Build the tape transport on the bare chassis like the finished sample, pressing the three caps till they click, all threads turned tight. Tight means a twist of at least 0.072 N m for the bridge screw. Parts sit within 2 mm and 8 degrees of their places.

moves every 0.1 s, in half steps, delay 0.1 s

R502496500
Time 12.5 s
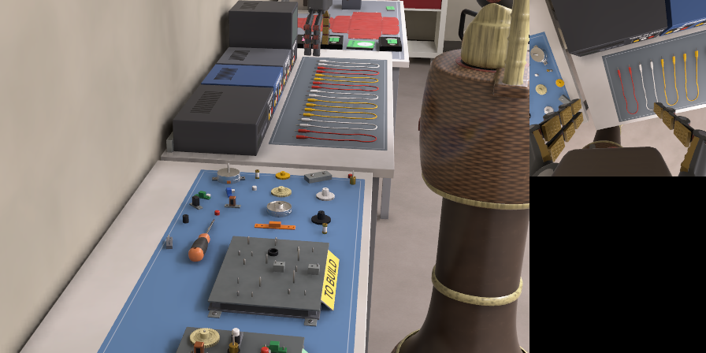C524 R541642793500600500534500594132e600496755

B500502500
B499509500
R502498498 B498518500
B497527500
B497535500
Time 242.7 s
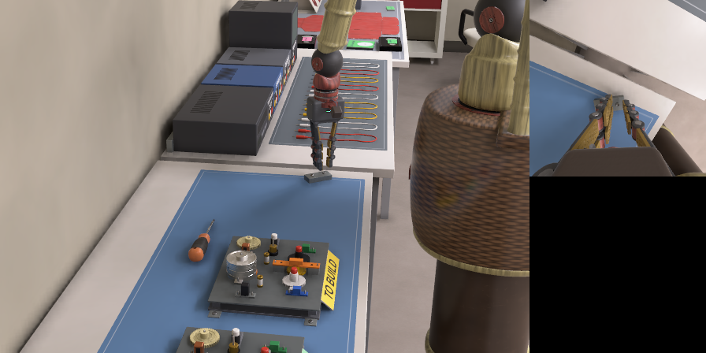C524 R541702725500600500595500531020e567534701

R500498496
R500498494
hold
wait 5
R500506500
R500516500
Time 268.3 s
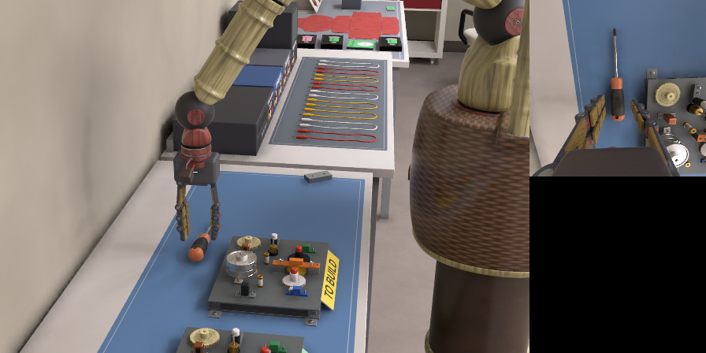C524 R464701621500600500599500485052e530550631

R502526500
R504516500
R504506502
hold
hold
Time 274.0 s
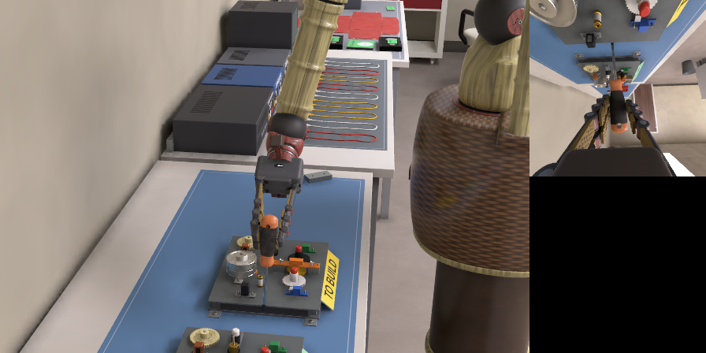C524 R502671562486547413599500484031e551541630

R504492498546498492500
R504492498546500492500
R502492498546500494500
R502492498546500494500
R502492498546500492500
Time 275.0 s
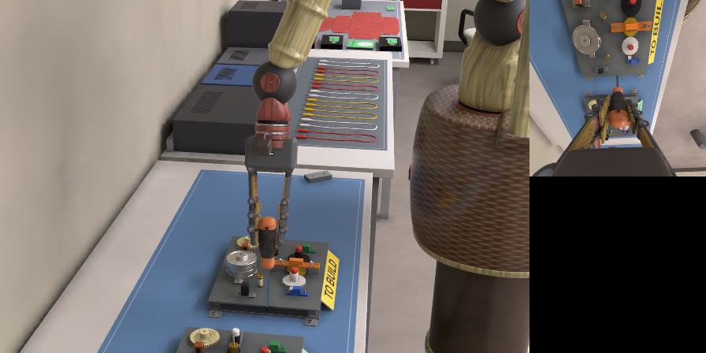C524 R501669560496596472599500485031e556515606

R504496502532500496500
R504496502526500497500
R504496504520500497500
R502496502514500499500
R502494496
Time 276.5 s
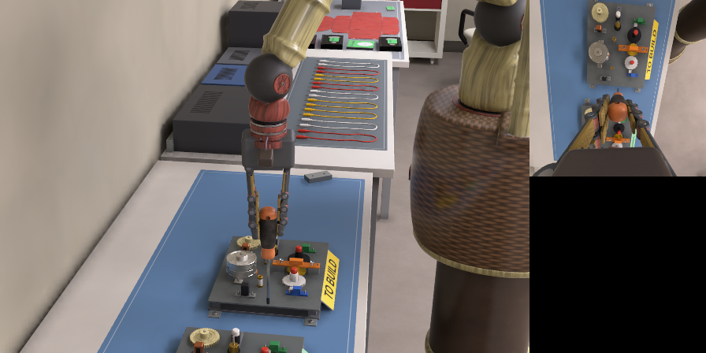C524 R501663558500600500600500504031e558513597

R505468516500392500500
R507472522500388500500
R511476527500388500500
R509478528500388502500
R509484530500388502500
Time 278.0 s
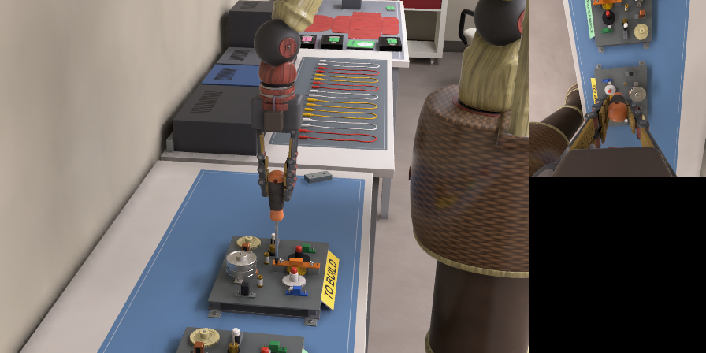C524 R506653579501600499400501508031e564502611

R508498534500388502500
R508498532500386500500
R510500533502388500500
R511502531500394500500
R509502528500402500500
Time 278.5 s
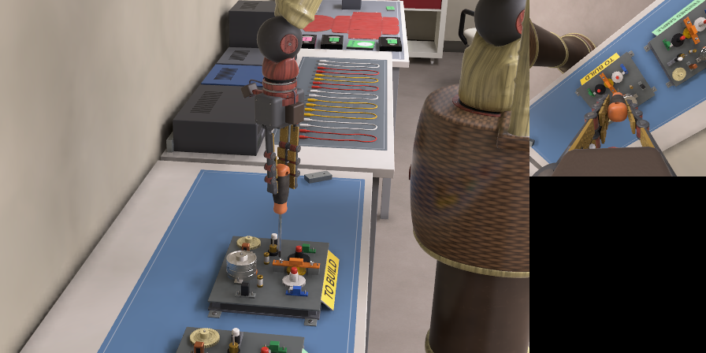C524 R508654587501600500441501419031e565501615

R505504522500420500500
R505506516500438500500
R506506508500460500500
R504506504500478500500
R504502502500490500500
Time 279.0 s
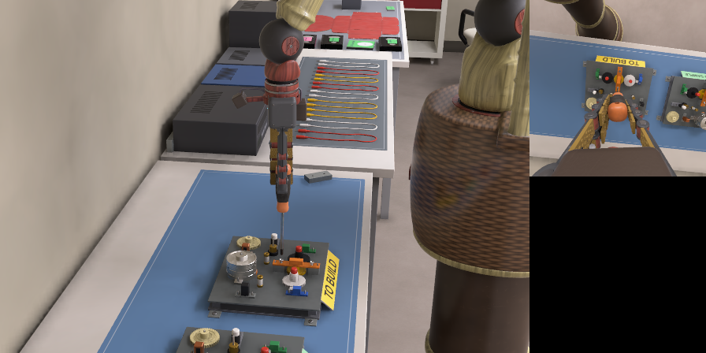C524 R509656592501600500503500400031e564501617

hold
hold
hold
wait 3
R502498500
R500500500
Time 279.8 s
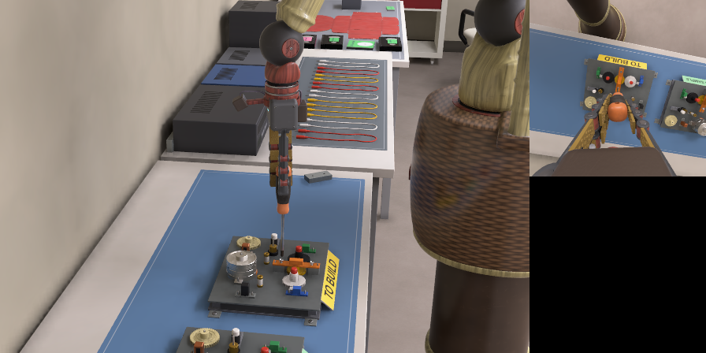C524 R509657592501600500507500400031e564502617

R502504500
R502506500
R504504502
R502502502
R504504502
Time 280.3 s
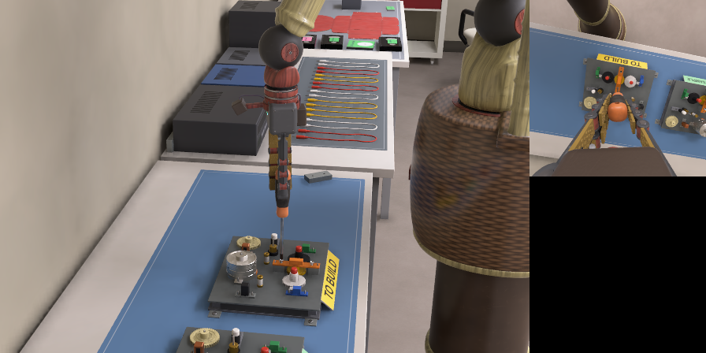C524 R508659592501600501507500400031e563503616

R504506500
R504506500
hold
R504506502
hold
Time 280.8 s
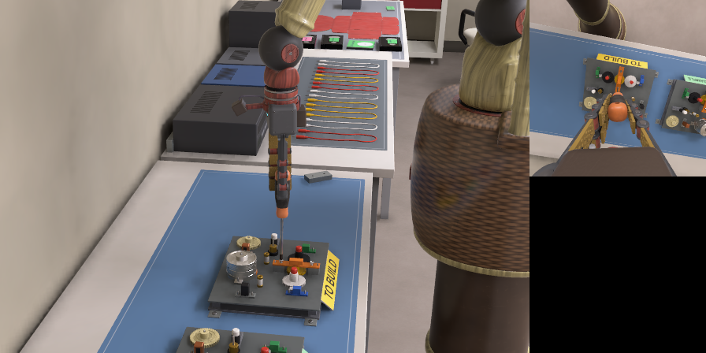C524 R508659592501600501507501400031e562504616

R504506502498504502500
R504506502498540502500
R506504502500580500500
R506504502500606500500
R506504500498616500500
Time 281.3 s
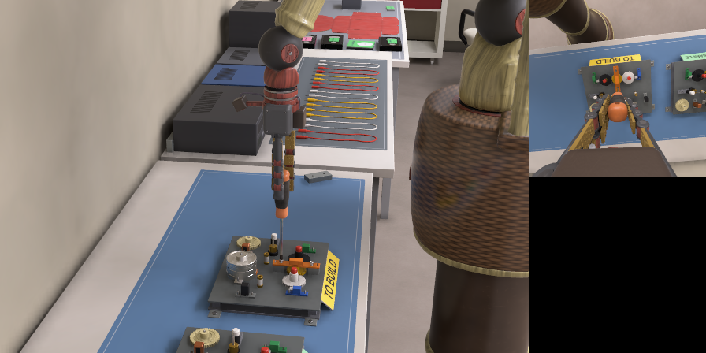C524 R508659592501600500469501405031e562504616

R506504500498620500500
R504504500498620500500
R504504500498620500500
R504504500498622502500
R504504502498622502500
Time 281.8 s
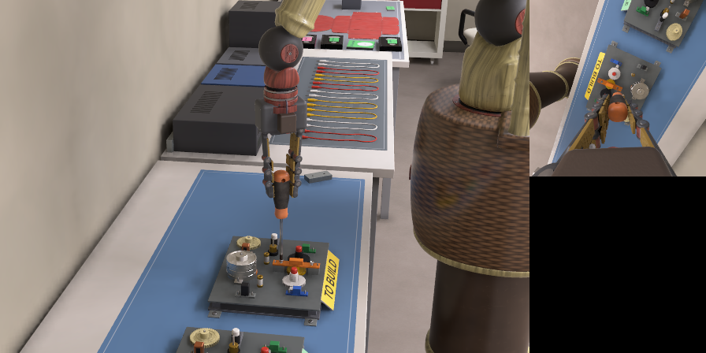C524 R508659592501600500402501482031e562504616

R504504502498622502500
R504504502498622502500
R504504502498622502500
R506504502498620502500
R506502502498620500500
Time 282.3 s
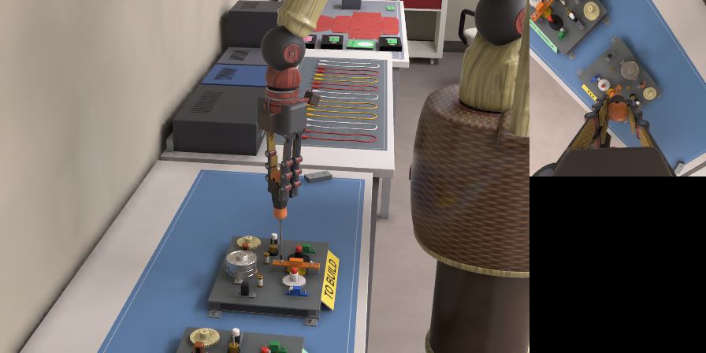C524 R508659592499600499440500580031e563503616

R506502502498622500500
R504502500498622500500
R504502500498620500500
R506502500496620500500
R506502500496622502500
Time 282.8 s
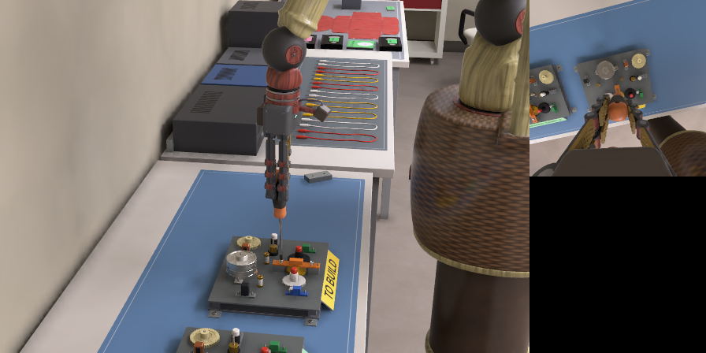C524 R508659592499600502543499590031e563504616

R506502502496622502500
R504502500496622502500
R502502500498622502500
R502502500498622502500
R502502502498620502500
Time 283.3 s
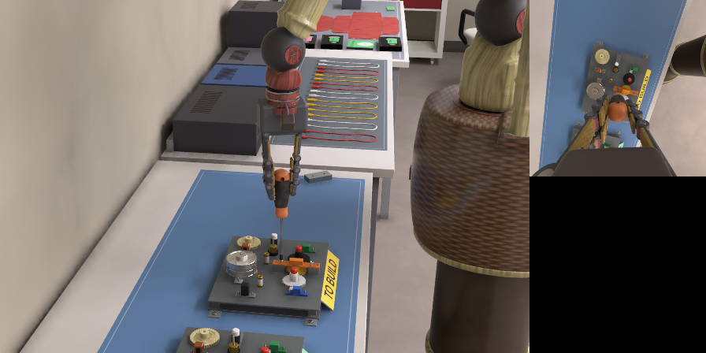C524 R508659592500600502600500503031e563504615

R504502502498618502500
R504502502498610502500
R504502502498570502500
hold
R504502502500506502500
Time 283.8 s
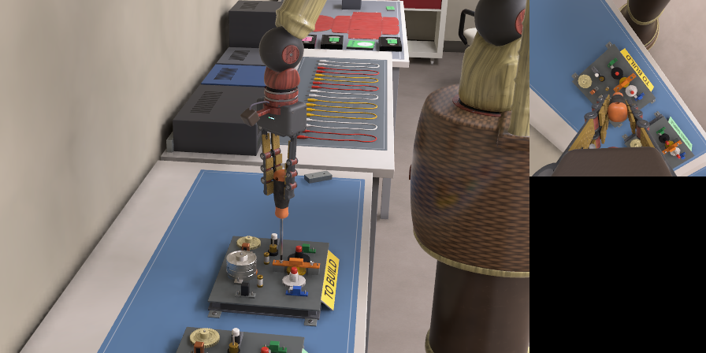C524 R508660592501600501569500427031e563504616

hold
hold
R504496502
R504492502500492500500
R504492502500454500500
R504494502500414500500
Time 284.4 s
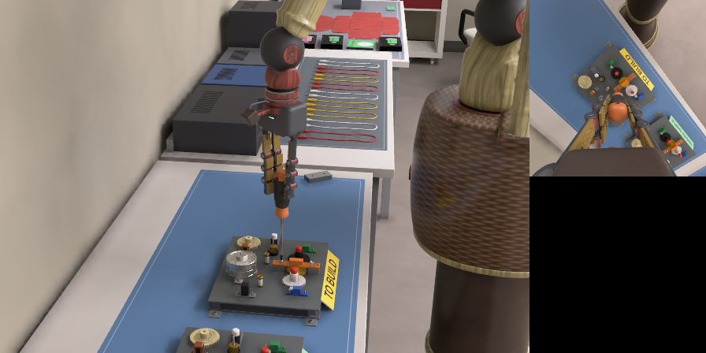C524 R508659592501600501569500428031e563504616

R504496502500390500500
R502496502500382500500
R502496502500380500500
R502496502500378500500
R504496502500378502500
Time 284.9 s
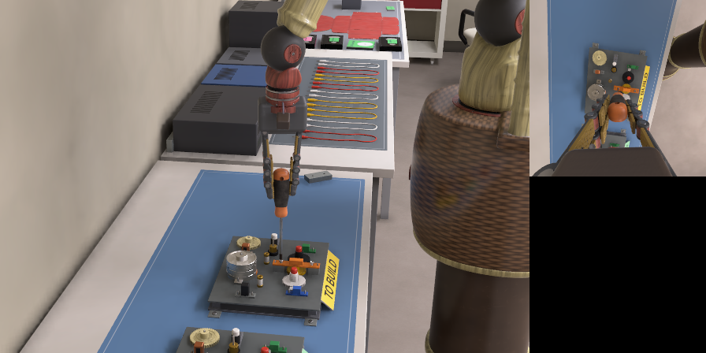C524 R508659592500600501599500514031e564504616

R504496502500378502500
R502496500500378502500
R500496500502378500500
R500496500502378500500
R502496500500378502500
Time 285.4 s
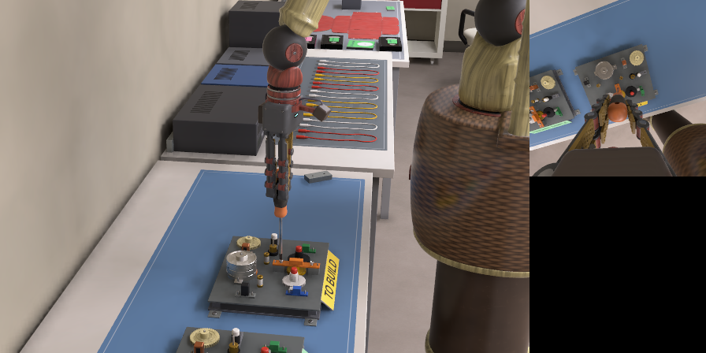C524 R508659592499600500531500595031e564504616

R502496502498378502500
R504496502500378502500
R502496502500378502500
R502496500500378502500
R502498500500378502500
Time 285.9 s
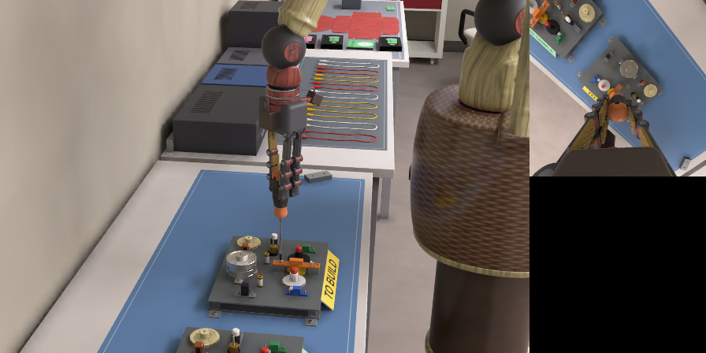C524 R508659592500600499428500570031e564504617

R504498502500378502500
R504498502500378500500
R504498502500378500500
R504498500500382500500
R504498500500394502500
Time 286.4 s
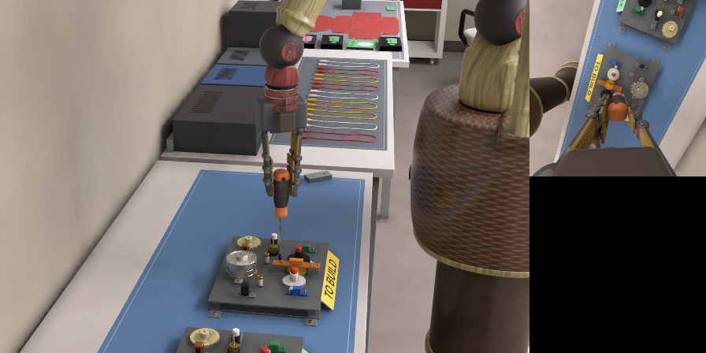C524 R508659592501600499406500467031e564504617

R504502500500434500500
R504506502500482500500
R504508502500538500500
R504508502500582500500
R504508502500610500500
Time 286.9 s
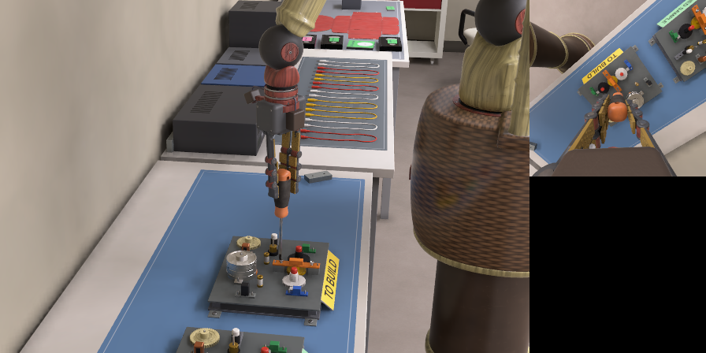C524 R508659592501600500426500433031e564504617

R504508502498620500500
R504508502498624502500
R504508502498624502500
R504508502500624500500
R504508502500626500500
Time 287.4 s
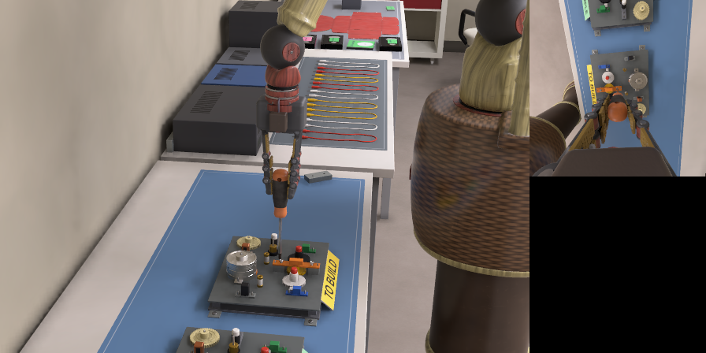C524 R508659592500600499405500530031e564504617

R506508502498626500500
R506508502498624500500
R508508502498624500500
R508508502498626500500
R508508502498626500500
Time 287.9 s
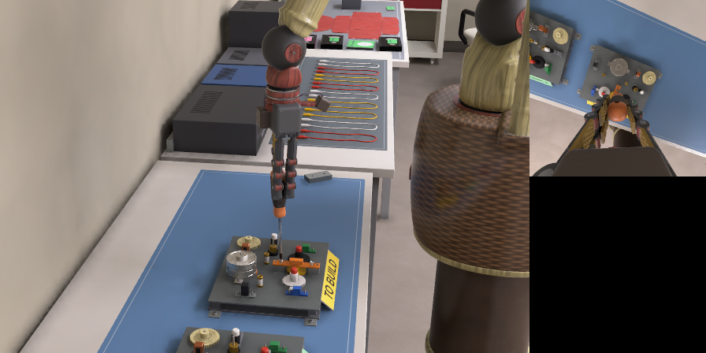C524 R508659592498600500485499599031e565504616

R506508502496624500500
R506508502496624500500
R506508500496626500500
R506508500496626500500
R506508500496624502500
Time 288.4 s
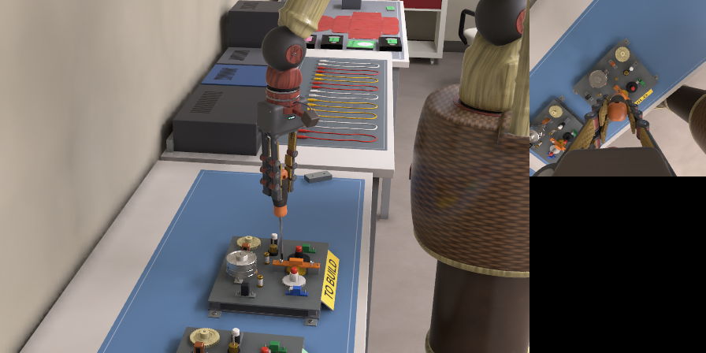C524 R508659592499600503582499557031e564505616

R506508502496624502500
R504508502496626502500
R504508502498624502500
R504508502498612502500
R504508502498572502500
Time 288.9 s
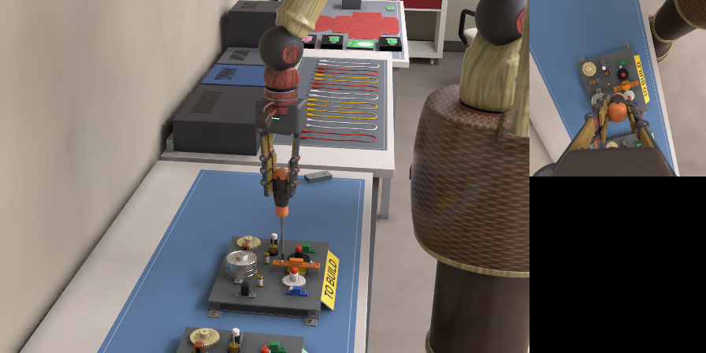C524 R508659592501600502588500452031e564505616

R504508502500530502500
hold
Re486498493
hold
hold
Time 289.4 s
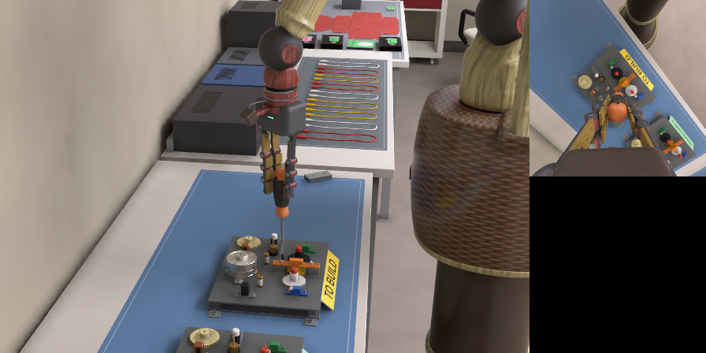C524 R508659592501600502568500427031e564505616

R506494502498498502500
R506482502498490502500
R506480502500464502500
R504486502500436502500
R504492500500410500500
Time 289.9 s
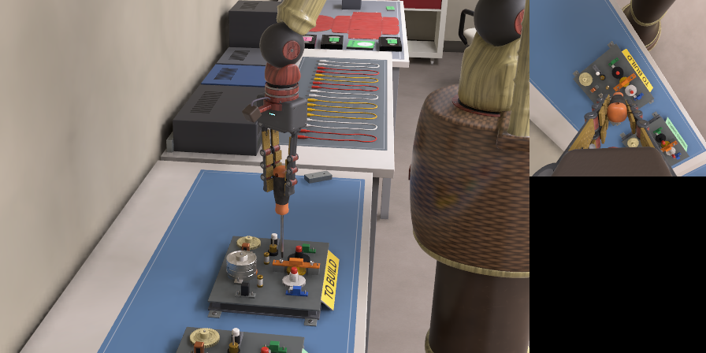C524 R508657592500600501577500436031e565503617

R502494500500394500500
R502496500500386500500
R504496500500384502500
R504494500498384502500
R506494500498384500500
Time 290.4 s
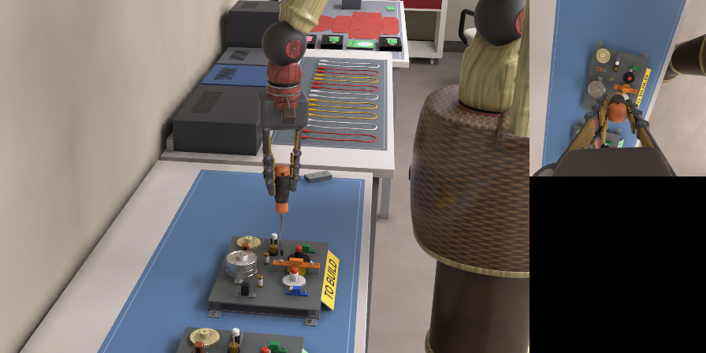C524 R509657592499600501597501524031e566503617

R506496502500384500500
R504496502500384502500
R504496502500384502500
R504496502500384500500
R504496502500384500500
